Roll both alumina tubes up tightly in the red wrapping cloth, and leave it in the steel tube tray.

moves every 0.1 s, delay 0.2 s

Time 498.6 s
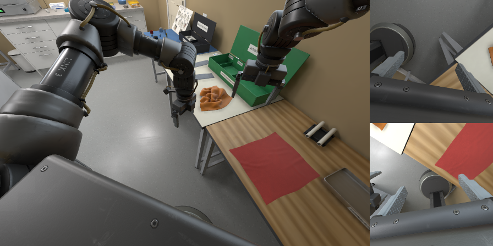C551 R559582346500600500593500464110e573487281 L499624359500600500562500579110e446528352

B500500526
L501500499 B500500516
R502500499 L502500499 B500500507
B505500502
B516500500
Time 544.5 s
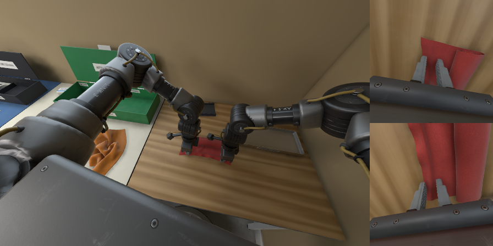C551 R546659323500600500521500598022e593555304 L503659333500600500522500598021e458554353

hold
hold
R500503499500500500497 L500503500500500500497
hold
hold
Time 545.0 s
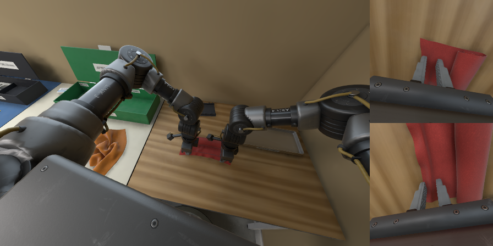C551 R546659323500600500521500598019e593556304 L503660333500600500522500598020e458555354

R501503500499500500497 L500503500500500500497
hold
R501503501500500500497 L500503500500500500497
hold
R500503500500500500497 L500503501500499500497
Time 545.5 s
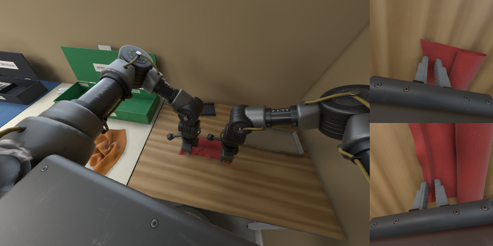C551 R546659323500600500521500598013e593556304 L503659333500600500522500598012e458555354

hold
R500503500500500500497 L500503501500500500497
hold
R501503500500500500497 L500503501500500500497
hold
